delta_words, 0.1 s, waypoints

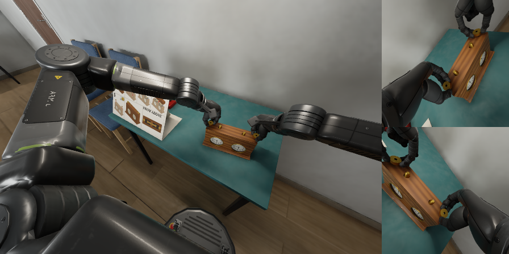R 259 428 312, 0 100 0, 11 0 99, 17, tips 14 30 124, 24 62 125, 5 62 125, -10 42 56, -22 41 51. L 77 428 387, 0 100 -1, -81 0 -58, 17, tips 16 -31 124, 24 -63 125, 6 -63 125, -10 -41 57, -21 -41 52. Base. Camera 1347, -2 76 65, 100 3 0

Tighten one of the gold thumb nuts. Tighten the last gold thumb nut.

R away 1 cw 17 close 14t504520493i498489496m500492497r499502499l500499500 L right 1 up 1 cw 17 close 15t500481494i498509497m501509497r500500500l500500500 B499499499
